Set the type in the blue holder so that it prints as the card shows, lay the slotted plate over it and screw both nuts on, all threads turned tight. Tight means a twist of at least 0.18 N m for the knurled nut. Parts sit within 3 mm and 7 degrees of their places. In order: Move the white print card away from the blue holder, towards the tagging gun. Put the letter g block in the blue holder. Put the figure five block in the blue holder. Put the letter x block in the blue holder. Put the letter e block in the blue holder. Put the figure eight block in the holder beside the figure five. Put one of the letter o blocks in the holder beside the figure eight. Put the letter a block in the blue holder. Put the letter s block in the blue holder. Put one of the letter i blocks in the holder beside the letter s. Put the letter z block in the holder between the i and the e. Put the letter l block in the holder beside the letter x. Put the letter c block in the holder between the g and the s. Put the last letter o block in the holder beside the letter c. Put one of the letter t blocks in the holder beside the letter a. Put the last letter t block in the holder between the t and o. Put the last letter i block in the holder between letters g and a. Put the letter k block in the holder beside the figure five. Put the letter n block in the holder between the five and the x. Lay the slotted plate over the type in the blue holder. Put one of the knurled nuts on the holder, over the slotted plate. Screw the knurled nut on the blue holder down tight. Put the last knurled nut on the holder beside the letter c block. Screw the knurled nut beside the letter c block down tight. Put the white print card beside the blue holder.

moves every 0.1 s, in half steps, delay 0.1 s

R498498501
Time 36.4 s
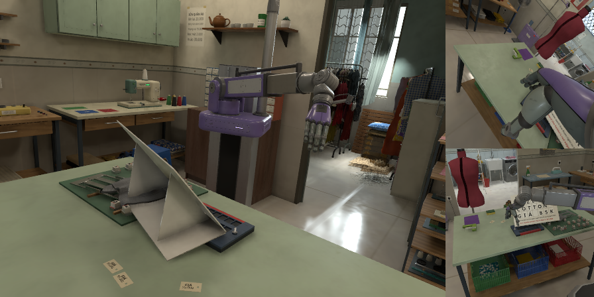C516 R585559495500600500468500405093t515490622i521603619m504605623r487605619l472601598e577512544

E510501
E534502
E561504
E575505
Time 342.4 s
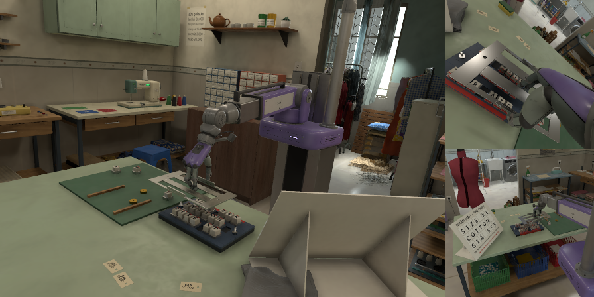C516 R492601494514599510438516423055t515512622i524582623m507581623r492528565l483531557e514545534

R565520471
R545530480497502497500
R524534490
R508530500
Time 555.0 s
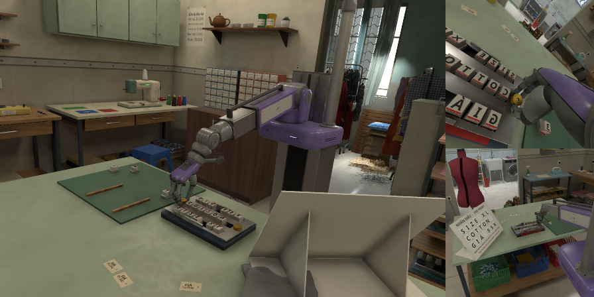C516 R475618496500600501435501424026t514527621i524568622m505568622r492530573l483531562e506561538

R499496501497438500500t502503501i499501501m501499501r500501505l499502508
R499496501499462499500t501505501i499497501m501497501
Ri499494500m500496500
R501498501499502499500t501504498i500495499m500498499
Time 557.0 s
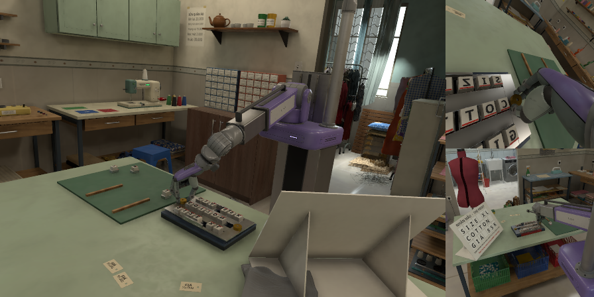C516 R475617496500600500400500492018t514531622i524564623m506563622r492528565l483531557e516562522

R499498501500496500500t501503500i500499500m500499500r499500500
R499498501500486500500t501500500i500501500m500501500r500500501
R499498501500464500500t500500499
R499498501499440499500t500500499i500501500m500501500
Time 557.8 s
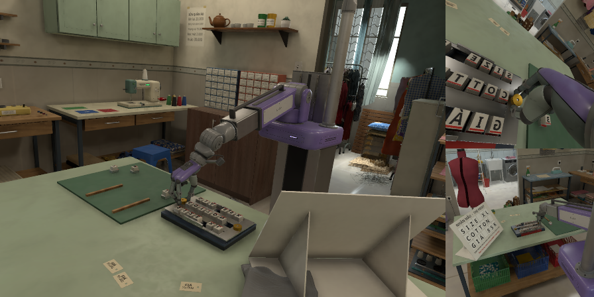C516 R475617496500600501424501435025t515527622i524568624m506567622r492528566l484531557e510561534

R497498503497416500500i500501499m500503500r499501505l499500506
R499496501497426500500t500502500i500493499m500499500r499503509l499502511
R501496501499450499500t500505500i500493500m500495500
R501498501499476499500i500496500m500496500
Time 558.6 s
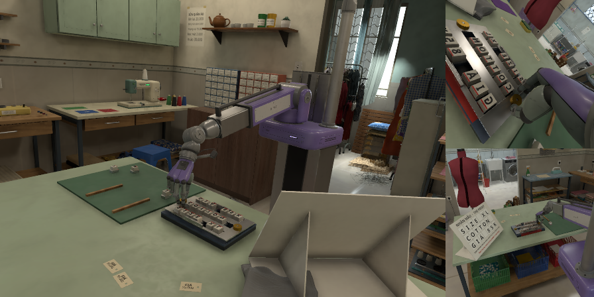C516 R475617496500600500469500405020t515530621i524565623m506565622r491531578l482532570e497561541

R501498501500576500500t501511497r500499496
R500498500500586500500t503514496i498490498m500495499r500499496l502499496
R500498500501590501500t503516494i498489497m500494498r500499496l501499496
R499498501501590501500t504517493i498488497m500493497r500499496l501499496
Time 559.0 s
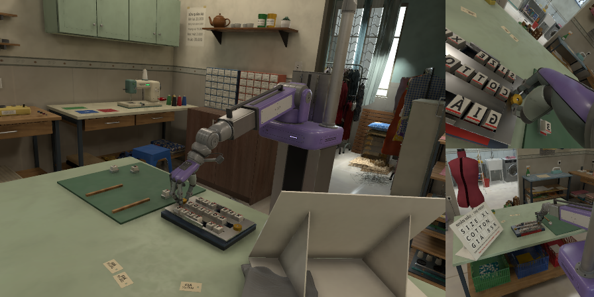C516 R475617496501600500424501435017t514532621i524564623m506564622r492530574l484531564e507561537

R499498501501582501500r500499496l501500496
R499496501500572503500t504518493r500499496
R499496501501550501500m500494498r500499496l500500498
R499496501501526501500t503514495i498491498m500496498l500500499
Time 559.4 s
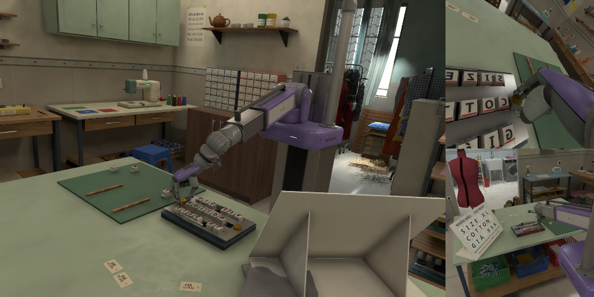C516 R475617496500600499401500485017t515531621i524563623m506563621r492529569l484530560e515561526

R499496501501506501500t501505499i499497500m500499500r500500501l500500501
R499498501500490500500t501500500i500501500m500501500
R499498501501464499500t501500500i500501500
R500498503500440500500t500500499i500501500m500501500
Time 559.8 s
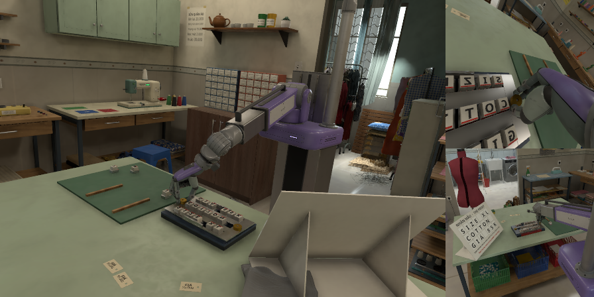C516 R475617496500600500401500485020t514529622i524564623m506564622r492529570l484530560e516562524

R500498503500424500500t500500499i500503500m500501500
R500498503500416500500t499498500i500504500m500503500
R499498504500410500500t499498500
R499498504497410500500
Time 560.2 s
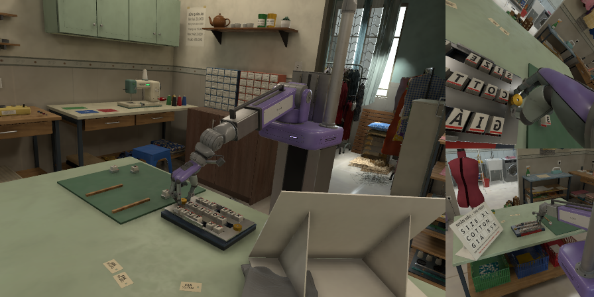C516 R475618496500600501423501436024t515528621i524567623m506566622r492529570l484530560e511561534

R499496501496416499500t500498500i500502500r500501503l500501505
R499496501499426499500t501501501i499497500m500501501r499503508l499502511
R499496501499450499500t501504501i499495500m500498501
R499498501499474499500m500497501
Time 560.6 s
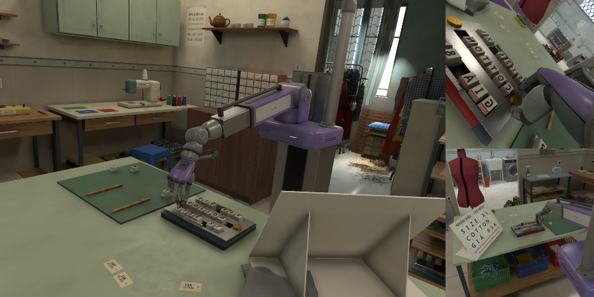C516 R475617496499600501469500405026t515527622i524567623m506568622r491531576l483531567e499561541

R501498501499494499500t500504500m500496500
R501498501499510499500t501511496i499493498m500496498r500499498l500501500
R501500501499536499500t502521491i498488497m500492496r501499496l501500497
R500500503500560500500t503523490i498487496m500492496l501499496
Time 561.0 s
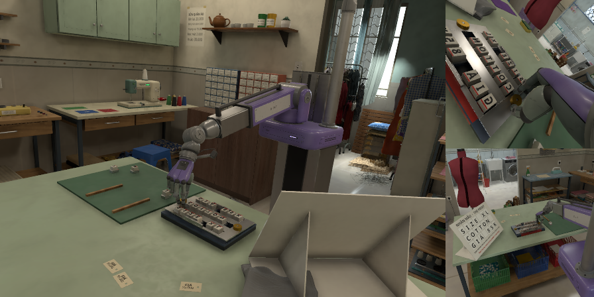C516 R475617496500600500469500405019t515530622i523564623m506564622r491531578l482532569e497561541

R501498501500576500500t503521492i499487497r500499496l501499496
R500498500500586500500t504521492i498486497m499492497r500499496l501499496
R500496500501590501500r500499496l501499496
R500496500501590501500t504520493i498487497m500493498r500499496l501500496
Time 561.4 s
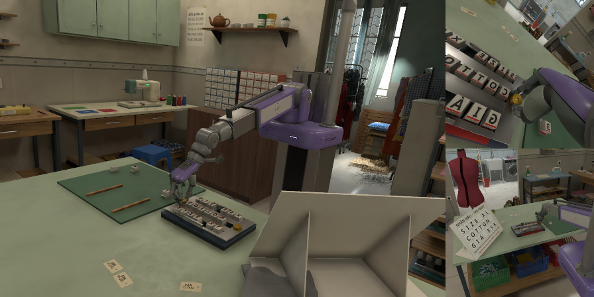C516 R475618496501600500424501435017t514531621i524563623m506563621r492530574l483531564e507561537

R500498500500584503500t504517494i499490497m500495498r500499496l501500496
R500498500500574503500t504514495i499492498m500497499r500499496
R499496501501550501500t504511497i498494499m500499500r500499496l500500497
R499498501501526501500t504509497i499495499r500499496
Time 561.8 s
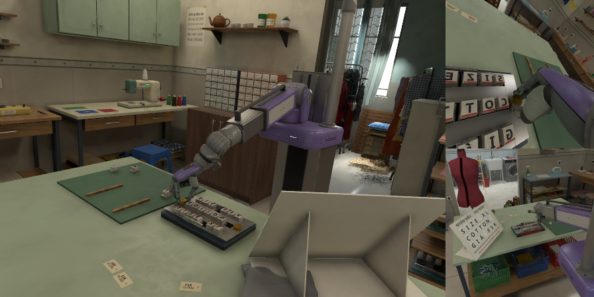C516 R475617496500600499401500485018t514530622i524563623m506563622r492529569l484531559e515562526

R499498501501510501500t504508498i499496499m501500500r500500496
Rt504508498i499497499m500501500
Rl500500501
Rm499499500r500501498l500500502
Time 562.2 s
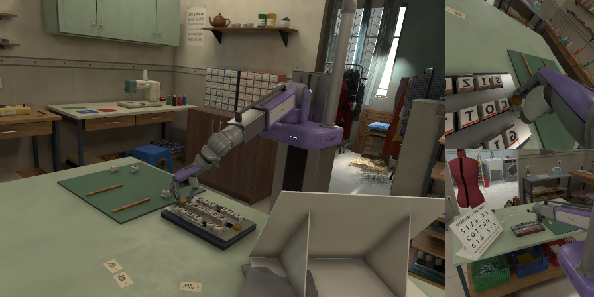C516 R475617496500600500400500492020t514529622i524563623m506564622r492529566l483531557e516562522

Rt504511497i499495499m500498499l500500501
R500498503500498500500t502506499i500498500m500499500r500500499
R500498503500494500500t499500500i501500500m500501500r500499500l500500499
R499498501500478500500t500499500i500501500
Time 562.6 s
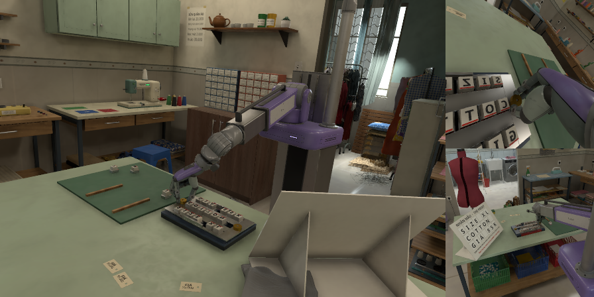C516 R475617496500600500400500491020t515529622i524564623m506564622r492529566l483531558e516562523

R499498501500452500500t500499500m500502500
R500500503499430499500t500499500i499501500m500502500
R500500503499418499500t500499500i500502500m500502500
R500498503500412500500t499495500i500505500m500504500
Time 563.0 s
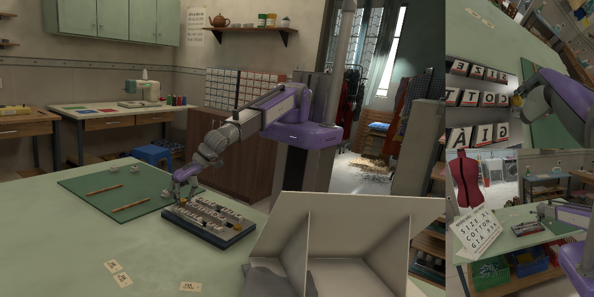C516 R475617496500600500411500455023t515528622i523565623m506566622r492528566l483531557e513561530

R499498504500410500500t499494500m500503500
R499498504497414500500t499494500i500502500m500501500
R497498503496420499500t499496500
R499498501497438500500t500505500i500494500m500498501r499503512l499502514
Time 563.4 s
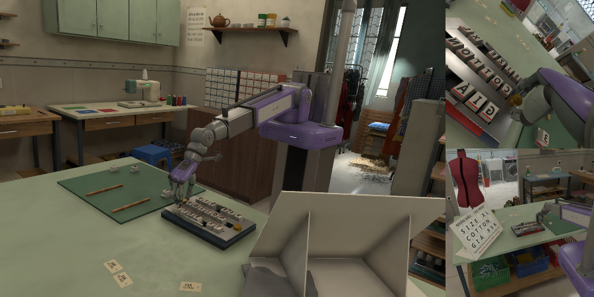C516 R475618496500600501453501412031t515523622i524569623m506569622r492528566l483531557e503561539

R499498501499462499500m500497501
Rm500496501
R500498503499502499500t500505500m500496500l500501504
R500498503499522499500t501503499i500496499m500499499
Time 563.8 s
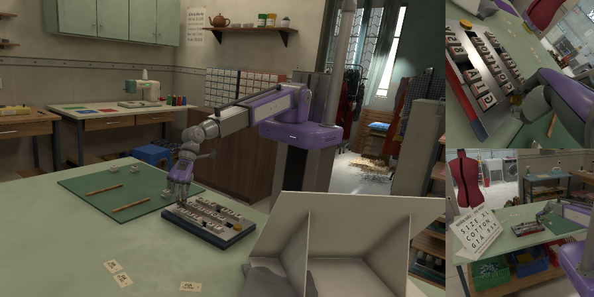C516 R475617496500600500475500403023t515528622i524565623m506565623r491531578l482532570e496561541

R500498503500548500500t501512496i499491498m500495497r500499497l501500498
R501498501500570500500t502513495i498490498m500494497r500499496l502499496
R501498501500582500500t502515494i498488497m500493497r500499496
R501496501499588501500t504521492i497484496m500491497r500499496l502499496
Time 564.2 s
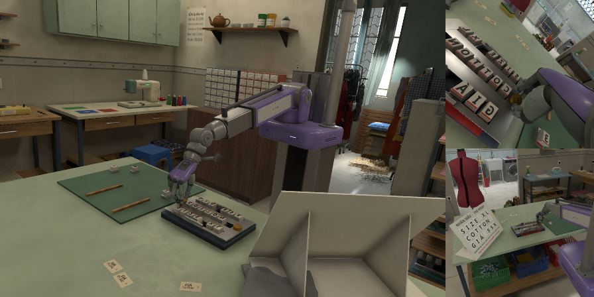C516 R475618496501600500441501419017t514531621i524564623m506563622r491531576l483532567e503561540

R501496501500590503500t504520492r500499496l501499496
R500496500501586501500m499491497r500499496l501499496
R499496501501580501500t505518494i498487497m499492497r500499496l501499496
R500496503501564501500t505515495i498490497m500495498r500499496l501500497
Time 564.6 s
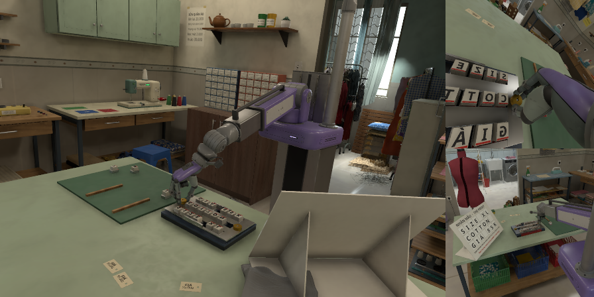C516 R475618496501600500405501468016t513531621i524562623m506562622r492529572l483530562e513561530

R500496503501538501500t505512496i499492498m500498499r500499496l501500497
Rt502506498i499496499m500499499r500500499l500500499
R501498501501498501500t499500500i500499500m499500500r500501502l500500502
R501498501500478500500i500501500
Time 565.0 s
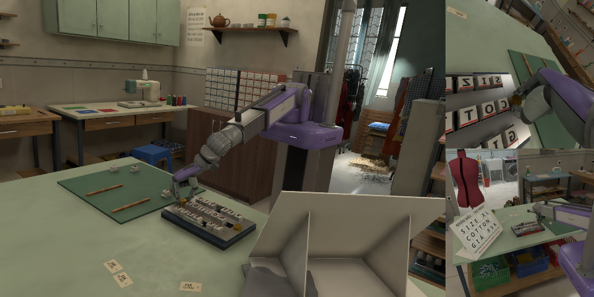C516 R475617496500600500400500491018t513530621i524563623m506562622r492529569l484530559e516562523

R500498503500452500500t500500499m500501500
R500498503500430500500t500499500i500501500
R500498503500418500500m500502500
R500498503499412499500t500495500i500506500m500505500l500500501
